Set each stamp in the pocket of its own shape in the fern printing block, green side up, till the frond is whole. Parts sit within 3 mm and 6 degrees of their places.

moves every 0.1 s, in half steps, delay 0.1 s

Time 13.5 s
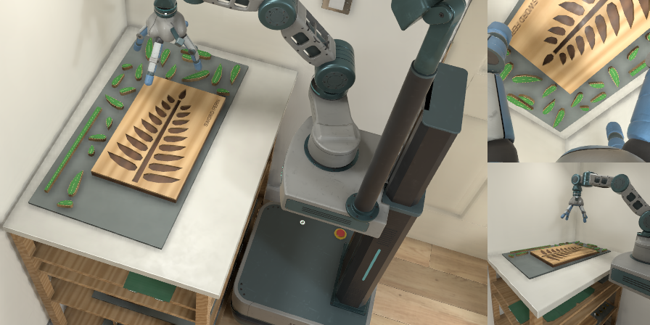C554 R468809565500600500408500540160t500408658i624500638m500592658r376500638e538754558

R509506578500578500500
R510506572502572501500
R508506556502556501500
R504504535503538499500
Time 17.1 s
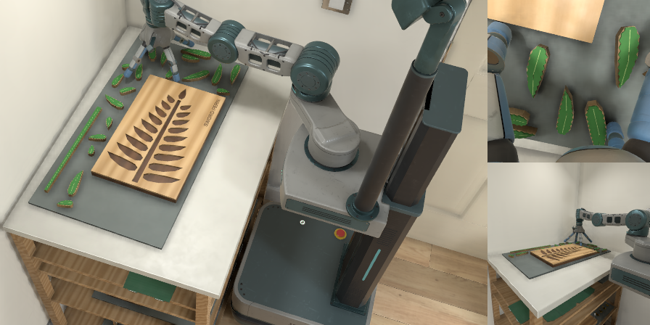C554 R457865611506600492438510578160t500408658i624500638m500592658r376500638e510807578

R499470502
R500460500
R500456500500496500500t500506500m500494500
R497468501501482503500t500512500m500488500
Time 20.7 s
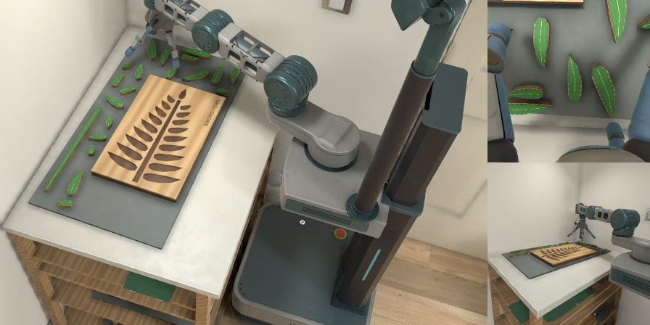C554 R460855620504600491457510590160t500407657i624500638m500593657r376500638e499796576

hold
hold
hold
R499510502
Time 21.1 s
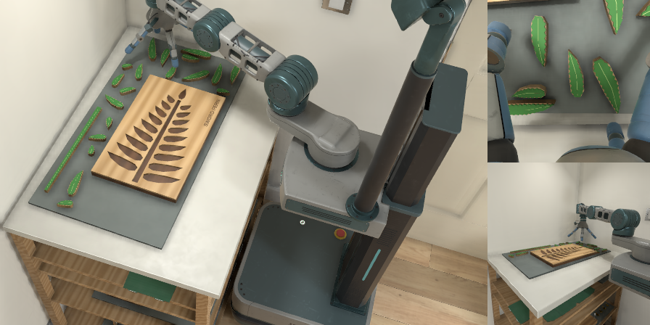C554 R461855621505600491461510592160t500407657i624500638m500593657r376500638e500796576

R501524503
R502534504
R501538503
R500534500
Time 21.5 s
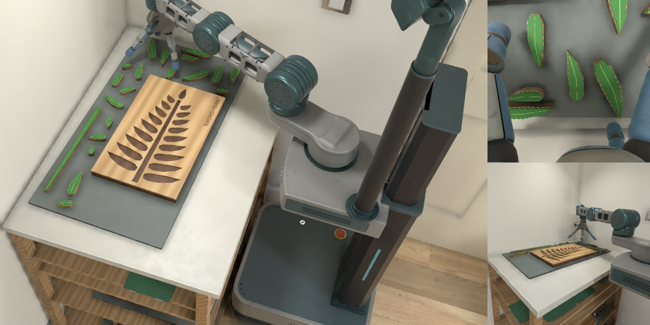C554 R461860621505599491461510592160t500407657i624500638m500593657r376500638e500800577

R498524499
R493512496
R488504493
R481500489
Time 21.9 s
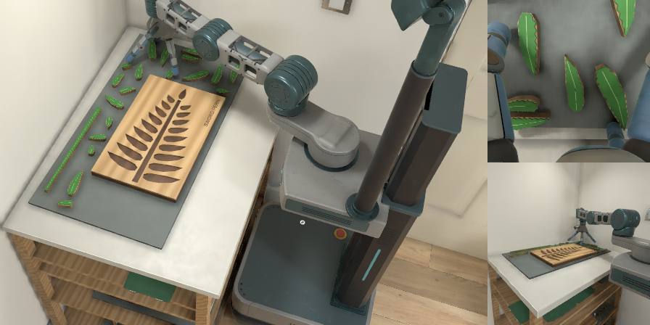C554 R460865621505599491461510592160t500407657i624500638m500593657r376500638e499805576

R479500485
R479500485499500502500
R481500489
R493498496
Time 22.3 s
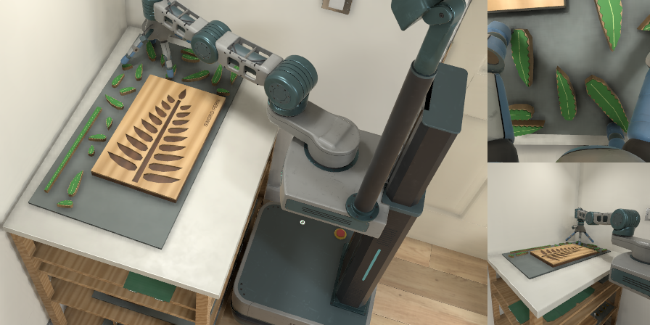C554 R456865618504599491461510592160t500407657i624500638m500593657r376500638e498806575

R502494501
R503482502
R500472500
R500460500
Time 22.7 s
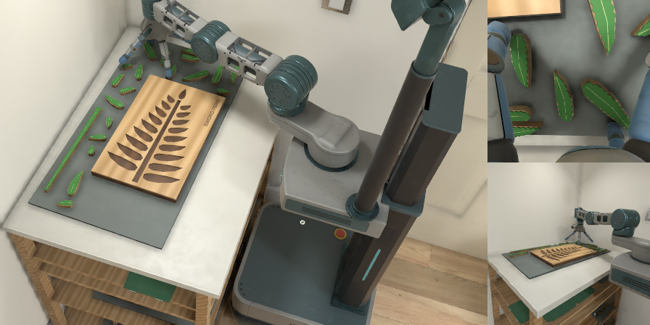C554 R455863618504599491461510592160t500407657i624500638m500593657r376500638e498805575

R500458500500498500500t500506500m500494500
R497470498502482501500t500512500m500488500
R492488493501462503500t500512500m500488500
R484498488501438505500t500511500m500489500
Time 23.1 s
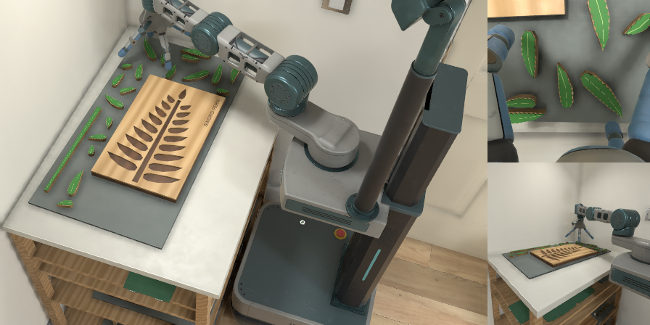C554 R455856618504600492456509590154t500414658i624500638m500587658r376500638e498797574

R481500486502420508500t500511500m500489500
R481500486505412508500t500511500m500489500
R481500489505410508500t500511500m500489500e493508489
R485502498506410506500t500511500m500489500e501504498
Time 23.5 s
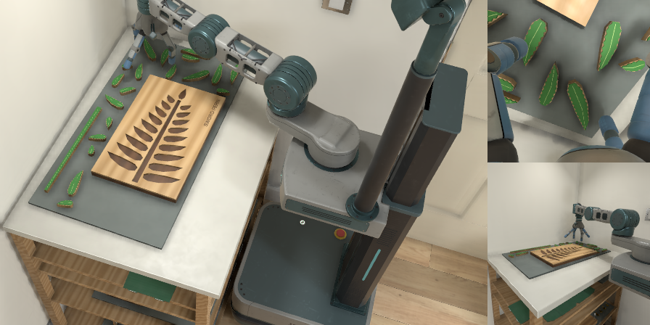C554 R451856615502600495416505554125t500429658i624500638m500573658r376500638e496798572

R492502514507412504500t500511500m500489500
R495500527505414503500t500511500m500489500
R497500536505420503500t500512500m500488500
R503502542503440502500t500512500m500488500
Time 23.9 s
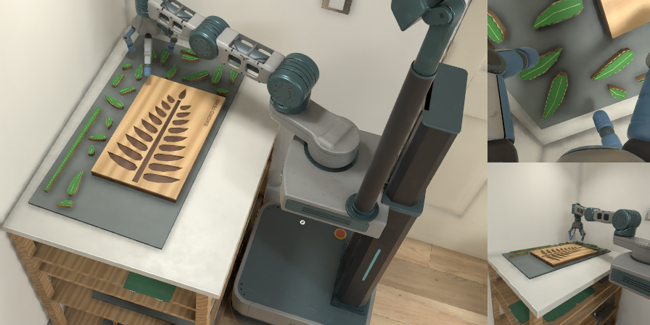C554 R449856617500600500400500492097t500443658i624500638m500560658r376500638e497799573

R503502537503460502500t500512500m500488500
R503502523502480501500t500513500m500488500
Rt500513500m500487500
Rt500513500m500487500
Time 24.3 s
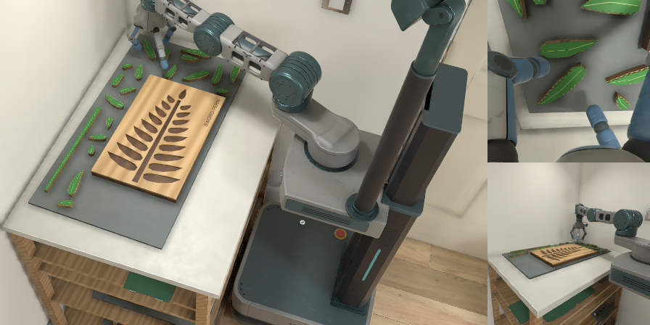C554 R449856625499600502409500459067t500459658i624500638m500545658r376500638e500800577

R500498500t500506500m500487500
Rt500505500m500494500
Rm500494500
Rt500506498i499500501m500494498r501500501
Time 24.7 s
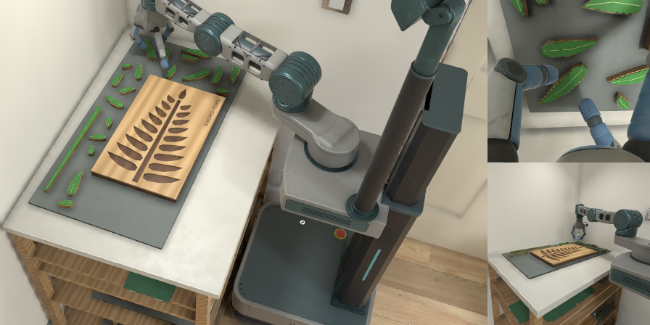C554 R449856625499600502409500459042t500470658i624500638m500531658r376500638e500800577

R492506498502498501500t500501500i499500500m500497500r501500500
R484514495504496500500m500499500
R482518503504496500500i501500499r499500499
R487516513503496502500
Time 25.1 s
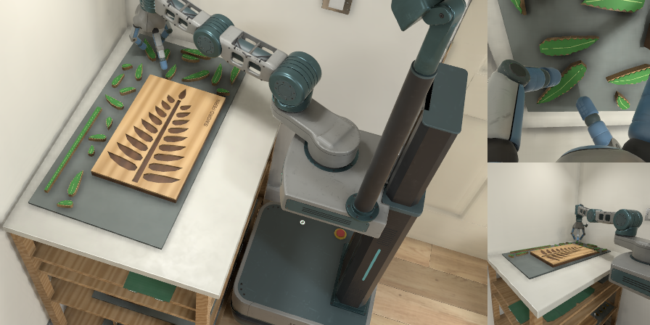C554 R448858624499600504409500458035t500473658i623500638m500527657r377500639e500801576

R495526516
R498542508
R497540501
R499526502
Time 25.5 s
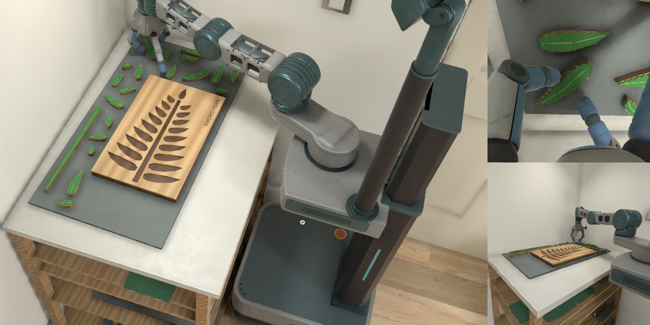C554 R446864626498600505410500457035t500473658i625500637m500527658r375500637e500806577

R501510503
R500504500
hold
Rt500503500m500498500
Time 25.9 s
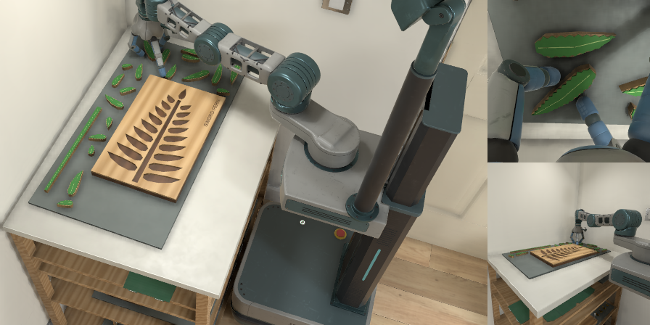C554 R446867627498600505410500457035t500473658i625500637m500527658r375500637e501810577

Rt500506500m500495500
Rt500506499m500495500
Rt500507499m500495500
Rt500506500m500495500
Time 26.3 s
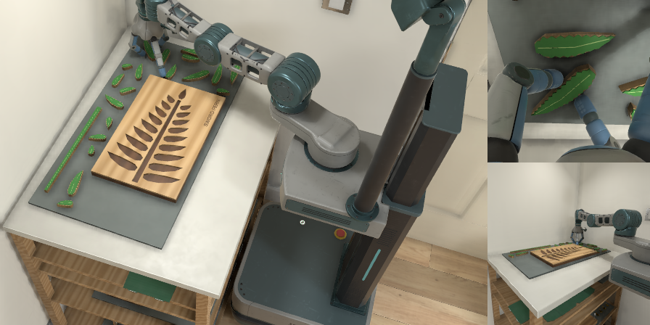C554 R446867627498600505410500457026t500478658i625500637m500523658r375500637e501810577

Rt500503500m500495500
Rt500502499i498500502m500495498r502500502
Rt500502498i494500506m500495497r506500506
Rt500505498m500492497
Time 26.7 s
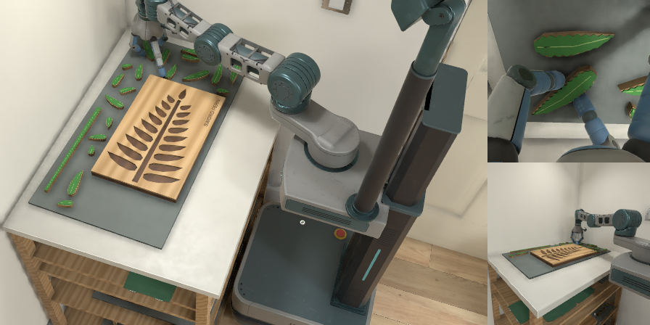C554 R446867626498600505410500457022t500480658i623500639m500521658r377500639e501810577

R502494501i495500504r505500504
R502484501
R500472500i498500502r502500502
R498458499i495500503r505500503
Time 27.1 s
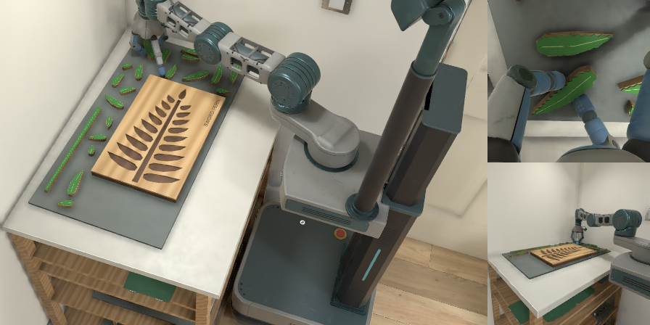C554 R446865627498600505410500457021t500481658i618500644m500521658r382500644e501809577

R500456500
R500458500
R500472500i498500502r502500502
hold
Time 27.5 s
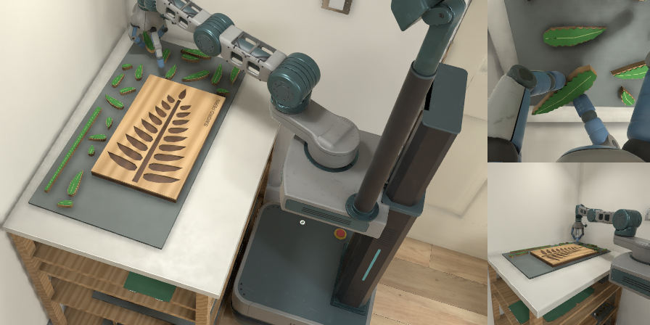C554 R446856627498600505410500457021t500481658i613500647m500521658r387500647e500801577

hold
hold
R499496474500496500500i501500499r499500499
R496494444500492500500
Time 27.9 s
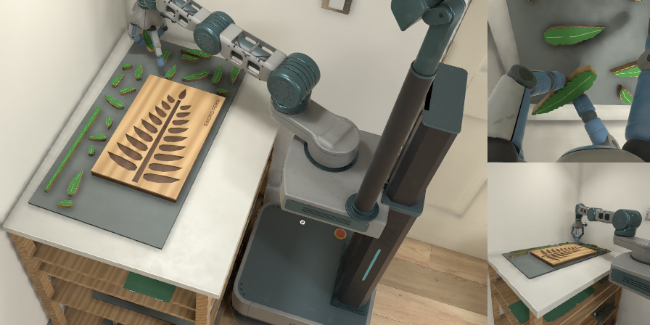C554 R446856626498600505410500457021t500481658i612500648m500521658r388500648e500799577

R493494407500486500500
R495494385499482497500i499500501r501500501
R493496372499480497500
R494498370499480497500e515496444
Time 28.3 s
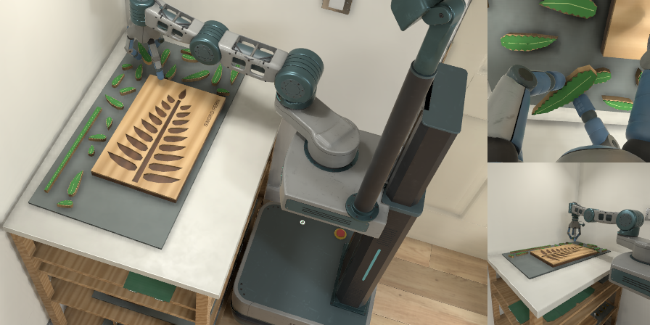C554 R444854607496600505415499447021t500481658i613500648m500521658r387500648e497801568

R495502369498482499500i502500499r498500499e530494446
R496500371497482498500e532496447
R493500369497480498500i503500497r497500497e529496445
R493502369498480499500i503500497r497500497e522500441
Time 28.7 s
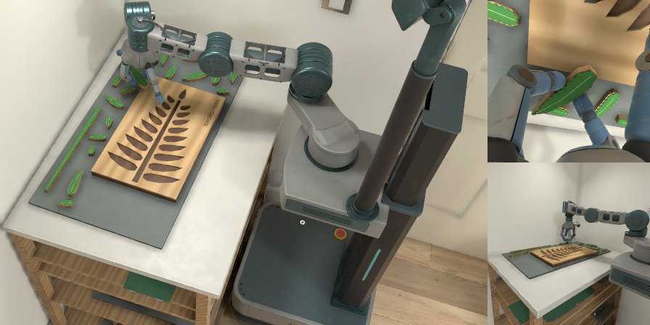C554 R443854579496600504423499436021t500481658i614500647m500521658r386500647e502800557

R494500370500480500500e519500437
R493500372497480501500e510500441
R492500374497482501500e504504439
R492500374499482502500r501500501
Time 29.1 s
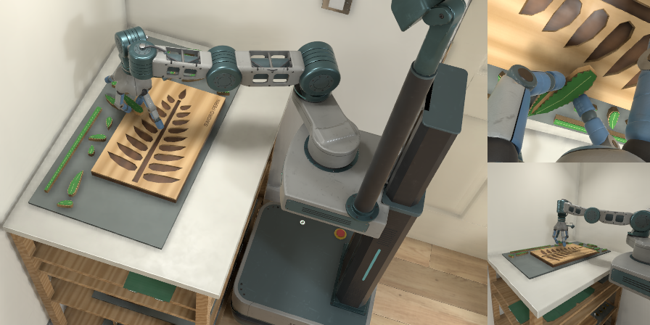C554 R441854552495600503433499426021t500481658i617500645m500521658r383500645e506800544

R493500372500480500500
R492500374498480499500
R492504378497482501500r499500499
R494508386499484502500
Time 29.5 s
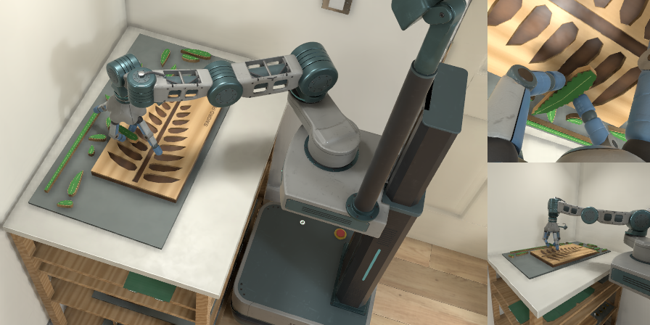C554 R439855525495600502444499417021t500481658i617500645m500521658r384500645e506800530

R496506411499486502500
R497504440500490500500
R498502473
R499500490
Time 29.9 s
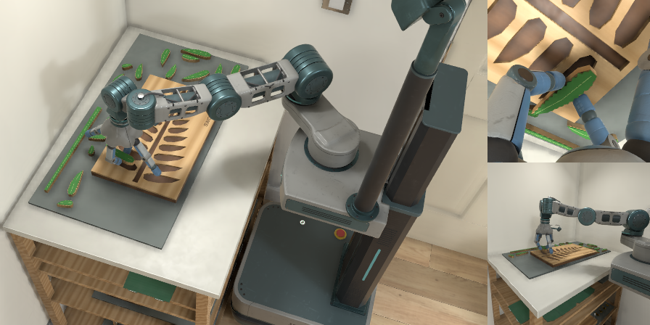C554 R439856508494600501452499412021t500481658i617500645m500521658r383500644e504801519

R500500500499500502500
hold
hold
R504512500501500503500
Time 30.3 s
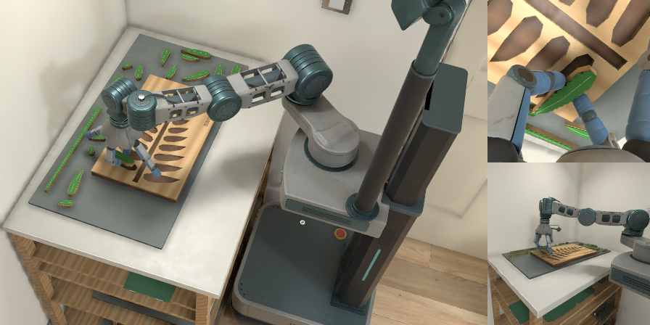C554 R438856508494600501452498412021t500481658i617500645m500521658r383500644e504802519

R508524502
R508524502
R502516501502500501500
R500512500e509506508
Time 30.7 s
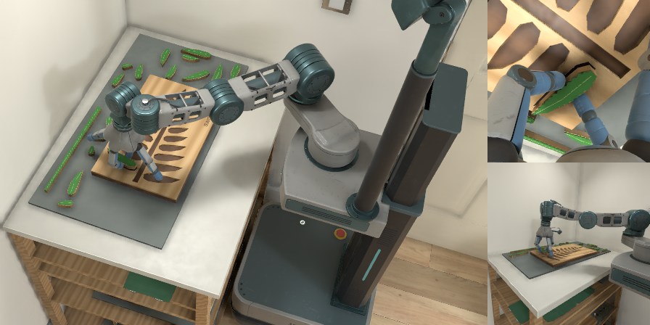C554 R440860508492600502452498412021t500481658i617500645m500521658r383500644e506806519

R500508500e513504513
R502506501e511504509
Rt500503499m500494497
Rt500501500m500498499
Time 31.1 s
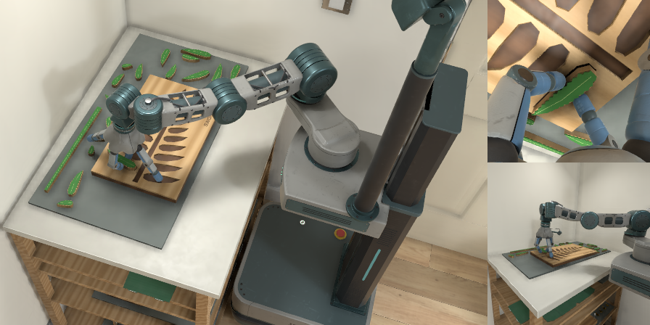C554 R439861508492600502452498413021t500481658i617500645m500521658r383500644e508806520

Rt500499500m500501500
Rt500496500m500503500
Rt500494500m500505500
hold
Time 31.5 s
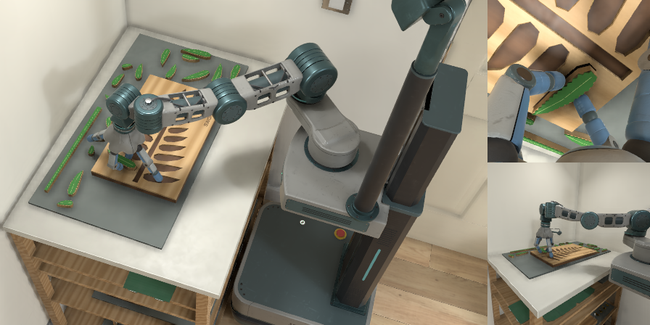C554 R439861508492600502452498412024t500480657i617500645m500523658r383500644e508807520

hold
Rt500496501m500504501
Rm500504501
Rt500496502m500504501
Rt500496502m500504501
Rm500504501
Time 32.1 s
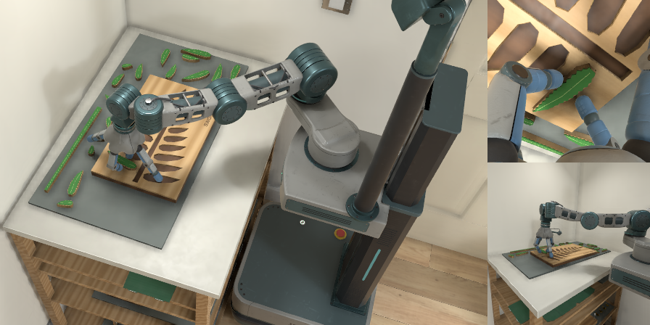C554 R440861508492600502452498412029t500477657i617500645m500526658r383500644e508807520

Rt500496502m500503501
R499504502t500492502i502500498m500505501r498500498
R501494503t500491502i505500496r496500496
R501484503i505500495m500503500r495500495
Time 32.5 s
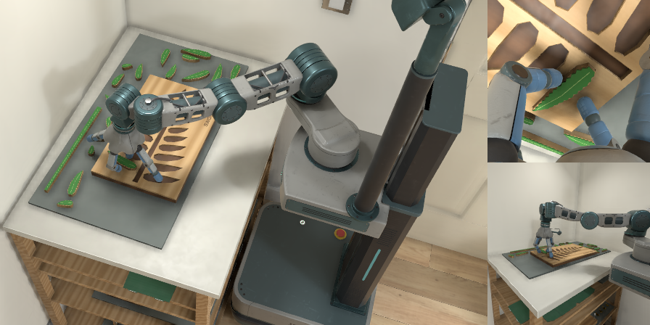C554 R439861508492600502452498412037t500474658i618500644m500530659r382500644e508806520

Rt500499499i505500496m500498499r495500496e505486508
R500494500t500503499i503500497m500496499e513488513
Rt500504499i502500498r498500498e515490521
R500498500e515490521
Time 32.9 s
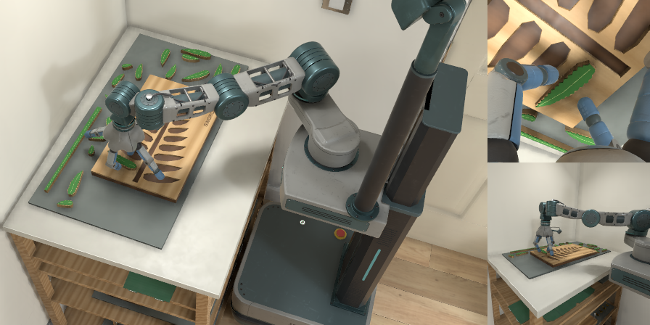C554 R439859508492600503452499412039t500471658i623500639m500529658r377500639e509803522

Re513490522
Re511486521
Re508480521
Re507474519
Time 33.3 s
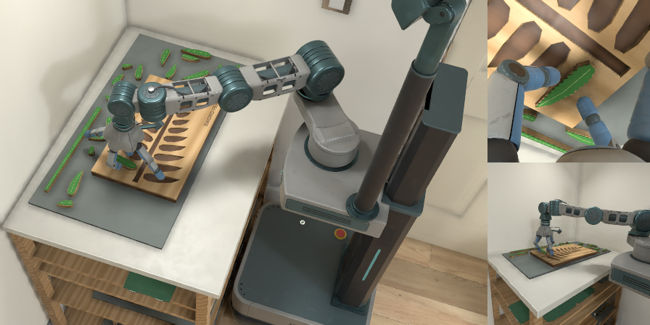C554 R439859508492600503452499412036t500473658i624500639m500528658r376500638e512800526

Re504464516
Re505458515
Re500450512
Re497444510
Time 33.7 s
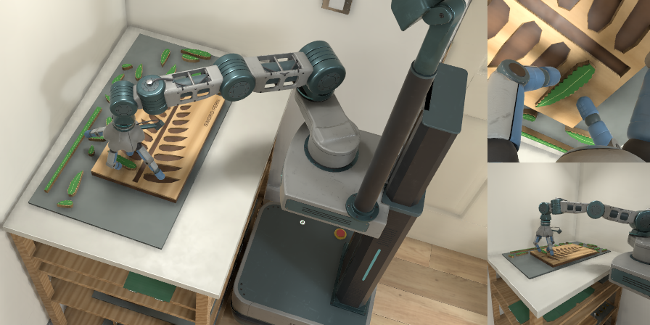C554 R439859508492600503452498412036t500473658i624500639m500528658r376500638e513789529

Re496442502
Re493444500
Re489446498
Re488448497
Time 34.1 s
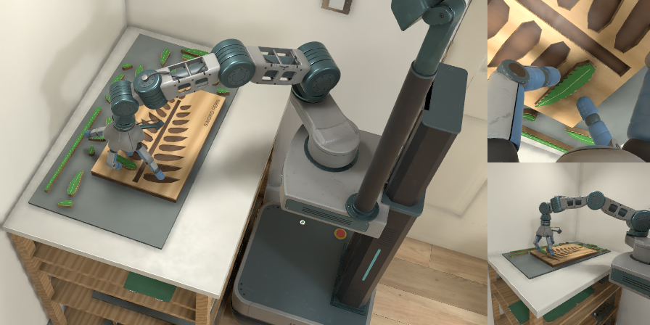C554 R439859508492600502452498412036t500473658i624500639m500528658r376500638e512780529

Re485452493
R505494510500496500500t500503499m500496499e497452501
R515484533500490500500t500508497i498500502m500487495r502500502e515456518
R528472562500484500500t500503499i500500499m500494498r501500500
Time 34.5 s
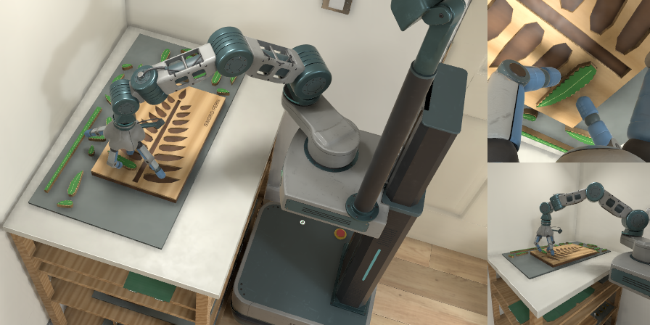C554 R440858510492600502454498411032t500475657i624500639m500526657r376500638e510770529

R541464590500478500500t500508497i498500502m500488495r503500502
R550470607500472500500t500500501i501500499m500500501r499500499
R553482614501470498500t500497502m500506503
R553494616501470498500
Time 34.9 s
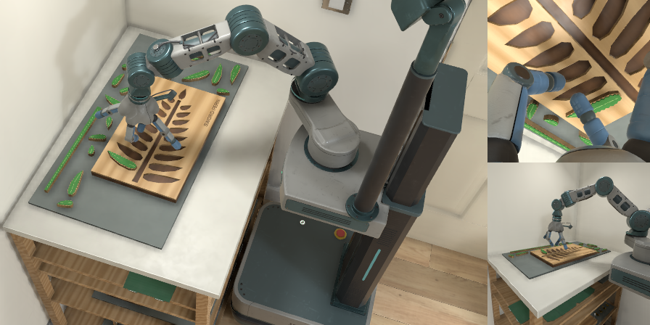C554 R449852529491600501470498405018t500480656i623500639m500517655r377500639e519761539

R553498616501468498500t500497501i501500499e553488563
R553496616500468500500
R553496616500470500500
R553498616502470501500
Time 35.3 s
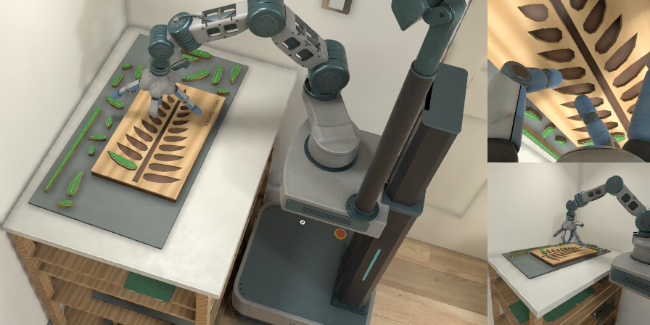C554 R461851554491600499493498400029t500476657i624500638m500524657r376500638e531757553

R553498616502470501500
R555496618500470500500
R553498616500470500500
R551508613502470501500e537510551
